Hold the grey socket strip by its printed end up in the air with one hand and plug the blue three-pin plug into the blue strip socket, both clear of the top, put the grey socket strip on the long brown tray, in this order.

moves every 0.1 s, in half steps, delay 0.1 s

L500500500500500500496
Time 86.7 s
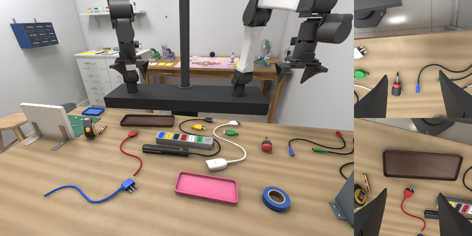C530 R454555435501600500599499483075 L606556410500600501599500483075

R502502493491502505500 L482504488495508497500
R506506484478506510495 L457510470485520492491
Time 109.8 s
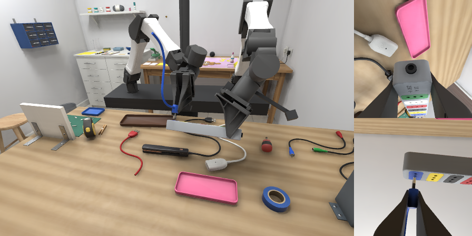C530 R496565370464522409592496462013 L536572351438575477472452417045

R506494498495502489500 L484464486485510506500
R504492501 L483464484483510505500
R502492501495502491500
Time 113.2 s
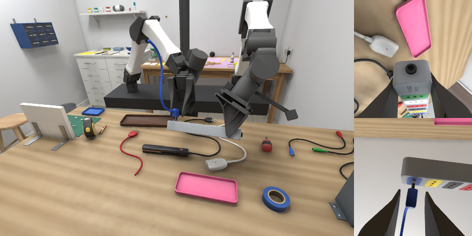C530 R497568370464523410592495462036 L535572351438576478468451419045

R503490503
R508480529499500498500
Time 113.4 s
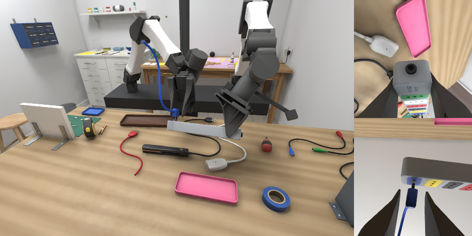C530 R497568370464523410592495462036 L535572351438576478468451419045

R517470554501498496505
R528458559499490488500
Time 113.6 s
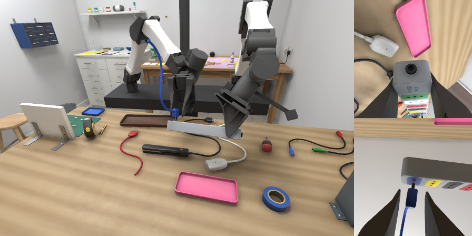C530 R497568371464523409592495462037 L535572351438576478468451419045

R535446555496480478505
R523444537496472468500
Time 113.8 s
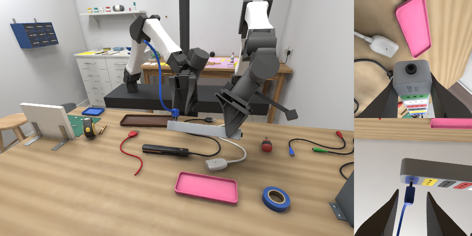C530 R500567376468524409594494465046 L535572351438576478468451419045

R508454521497464459504
R503466512498456453500
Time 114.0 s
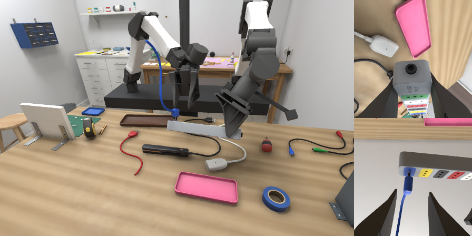C530 R500564378472526407595491469050 L535572351438576478468451419045

R502476506501452450504
R501476504501448448500
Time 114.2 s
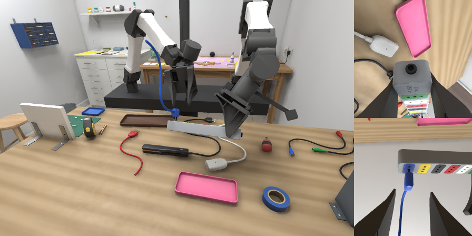C530 R499564380482529406596483476054 L535572351438576478468451419045

R508472506501446448504
R514466513500442446500
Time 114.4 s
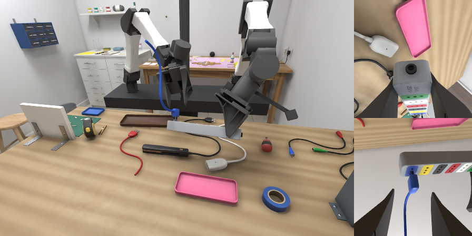C530 R497565380493532405596475484058 L535572351438576478468451419045

R517462516500442446505
R515462519500440446500
